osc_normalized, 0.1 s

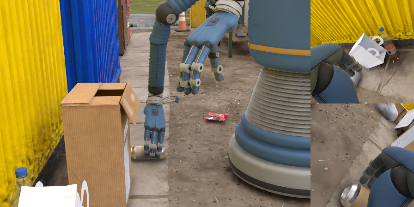R 335 -575 52, 8 -9 -99, 70 71 0, 91, tips 27 16 198, 37 133 200, 7 133 200, -22 132 194. L 642 -38 546, 0 0 -100, -100 0 0, 154, tips 26 17 196, 37 -167 199, 7 -168 200, -22 -169 194. Camera 1616 737 845, -67 -68 -29, -71 70 -3

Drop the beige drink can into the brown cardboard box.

[0.000, 0.000, -0.022, 0.000, 0.000, 0.000, -0.08, 0.000, 0.007, 0.000, 0.000, -0.009, 0.000, 0.000, -0.008, 0.000, 0.000, -0.009, 0.000, 0.000, 0.000, 0.000, 0.000, 0.000, 0.000, -1.00, 0.000, 0.000, 0.000, 0.000, 0.000, 0.000, 0.000, 0.000, 0.000, 0.000, 0.000, 0.000]
